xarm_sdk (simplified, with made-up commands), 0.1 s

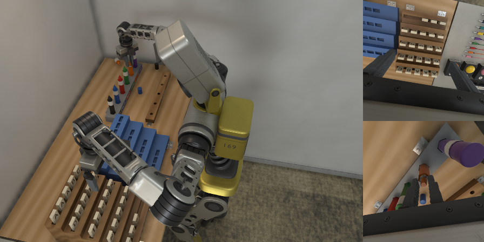R 558 -469 117, 0 0 -100, -56 -83 0, 20. L 290 342 361, 0 0 -100, 0 100 0, 110. Base. Camera -73 776 1159, 17 -65 -74, -97 -26 0
right.set_servo_cartesian([558.5, -469.0, 117.3, -179.8, 0.0, -33.9])
right.set_gripper_position(152)
left.set_servo_cartesian([290.3, 342.0, 360.7, -180.0, 0.0, -179.9])
left.set_gripper_position(850)
base.move(0.0, 0.0, 0.0)

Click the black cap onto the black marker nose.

right.set_servo_cartesian([558.4, -469.2, 117.1, -179.8, 0.0, -62.9])
left.set_servo_cartesian([290.2, 342.0, 360.9, -180.0, 0.0, -180.0])
base.move(-0.1, 0.0, 0.0)
